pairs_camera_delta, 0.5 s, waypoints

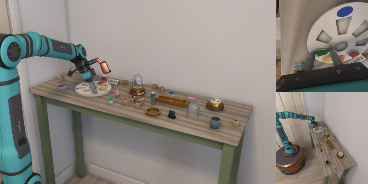R -245 -17 1690, 35 83 43, -23 -38 90, 49. Camera 662, 1 -92 -38

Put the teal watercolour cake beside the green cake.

position x=+5 y=-24 z=-16 rotation rx=-0.1 ry=+0.2 rz=+0.1 grip=-1
